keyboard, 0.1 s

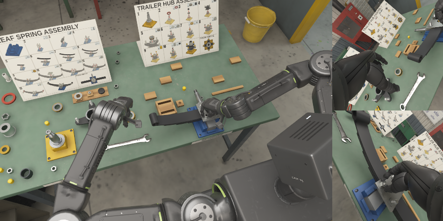R 194 874 463, -1 100 0, -68 0 74, 0, tips 2 30 105, 23 46 106, 6 37 62, -8 35 55, -18 34 49. L -111 755 396, 0 100 0, -14 0 -99, 45, tips 13 0 104, 13 -79 106, 6 -37 62, -8 -34 55, -18 -33 50. Base. Camera 988, 3 88 48, 100 -3 0

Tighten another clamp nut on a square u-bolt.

L> x1
